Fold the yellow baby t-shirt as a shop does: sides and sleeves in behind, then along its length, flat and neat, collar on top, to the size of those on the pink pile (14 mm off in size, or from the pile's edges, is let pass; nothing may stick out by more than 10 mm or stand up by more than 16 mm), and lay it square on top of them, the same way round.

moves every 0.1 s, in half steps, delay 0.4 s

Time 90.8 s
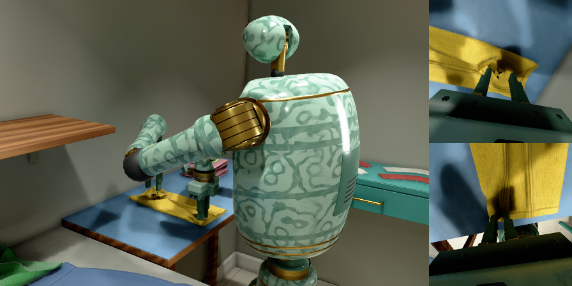C513 R496631542500600501552499586014e511568612 L450622579500600500414500552037e453577508

R500500500
R500502500
hold
R501502498
hold
R501502498
hold
R502502501
hold
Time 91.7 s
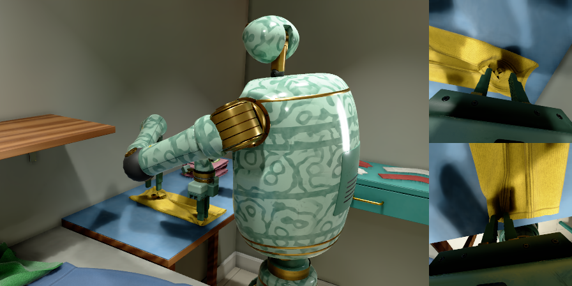C513 R495632543500600501552499586014e511568612 L450622579500600500414500552037e453577508

hold
R501502498
hold
hold
R500500500
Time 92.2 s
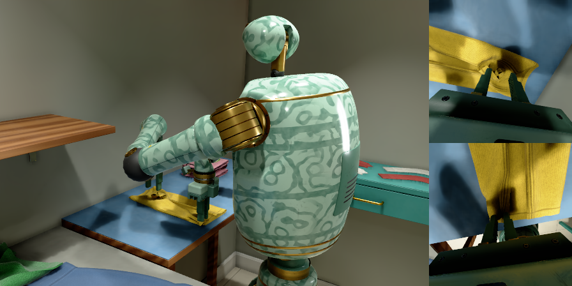C513 R496632543500600501552499586014e511569612 L450622579500600500414500552037e453577508

R500502500500500500504
R502502501
R503502503500500500504
R505502504
R505500504500500500504
R502500504
